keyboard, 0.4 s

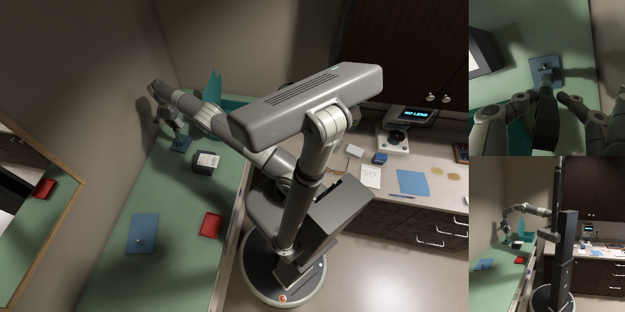R -416 1128 919, 0 100 0, -84 0 54, 34, tips 0 -30 176, 30 122 160, 0 27 179, -30 120 160. Base. Camera 2153, -6 85 53, 100 7 0

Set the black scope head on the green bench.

> d1 f1 e45 x1 index 0 2 -2
